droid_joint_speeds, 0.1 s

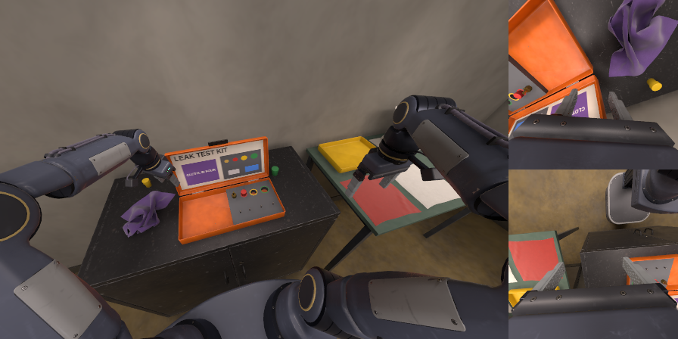R joints 30 -16 2 98 -17 88 -29, 255 -423 270, 0 0 -100, 0 100 0, 110. L joints -12 30 -4 81 -15 60 -21, 560 170 157, 20 -11 -97, 56 83 2, 58. Torso joints 533. Base. Camera 50 -24 650, 68 -20 -70, -28 -96 0

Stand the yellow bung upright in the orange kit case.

[0.00, 0.01, 0.01, 0.00, 0.00, 0.00, 0.01, 0.00, 0.34, 0.11, -0.12, -0.43, 0.21, 0.11, 0.07, 0.47, 0.000, 0.000, 0.000, 0.00]
